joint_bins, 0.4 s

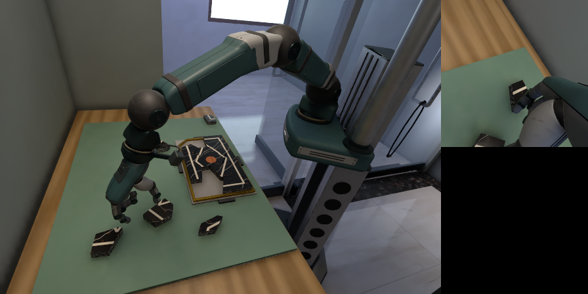R joints -52 57 55 49 1, 476 550 84, -21 -24 -95, 60 73 -32, 39, tips 15 10 124, 15 84 125, 6 43 74. Torso joints 629. Base. Camera 261 866 515, 13 -82 -56, -97 -23 11

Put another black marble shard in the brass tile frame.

133 124 157 50 211 104 128 128 128 128 128 128 128 128 128 128 128 128 128
